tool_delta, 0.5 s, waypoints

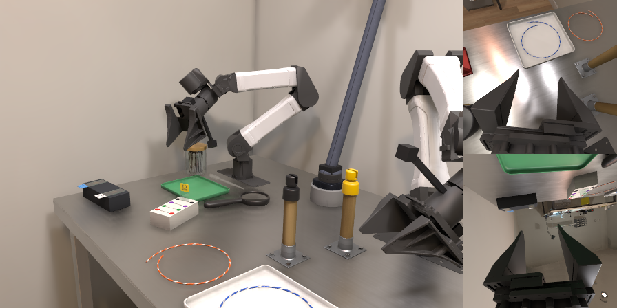R -153 291 1141, -52 47 -72, 82 2 -57, 64. L 234 300 593, -74 66 -15, -13 7 99, 75. Camera 425, 0 27 96, 100 -1 0

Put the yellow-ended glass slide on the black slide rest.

R478541525466514465488
